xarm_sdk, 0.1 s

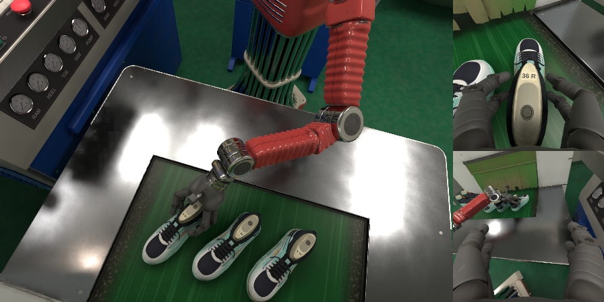R 470 -14 321, 46 74 -49, 79 -59 -17, 126, tips 18 -74 147, 18 74 147, -18 74 147, -18 -74 147. L 678 520 56, 70 18 -69, 25 -97 0, 57, tips 18 37 147, 18 -37 146, -18 -40 147, -18 39 147. Camera 654 645 753, -22 -33 -92, -88 48 4
right.set_servo_cartesian([470.2, -14.1, 320.8, -161.2, -59.0, 36.8])
right.set_gripper_position(850)
right.move_thumb(18.4, -73.8, 146.7)
right.move_index(18.4, 73.6, 146.7)
right.move_middle(-18.4, 73.6, 146.7)
right.move_ring(-18.4, -73.6, 146.7)
left.set_servo_cartesian([677.9, 520.1, 55.6, -179.9, -46.5, 14.6])
left.set_gripper_position(387)
left.move_thumb(18.0, 36.5, 146.7)
left.move_index(18.4, -36.9, 146.5)
left.move_middle(-18.4, -39.6, 146.6)
left.move_ring(-18.4, 39.4, 146.6)

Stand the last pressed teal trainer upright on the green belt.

right.set_servo_cartesian([470.1, -14.0, 320.9, -161.3, -59.0, 36.9])
left.set_servo_cartesian([678.1, 520.0, 56.0, -179.9, -46.6, 14.6])
left.set_gripper_position(376)
left.move_thumb(18.0, 35.9, 146.9)
left.move_index(18.4, -36.4, 147.0)
left.move_middle(-18.4, -35.8, 146.7)
left.move_ring(-18.4, 34.4, 146.8)
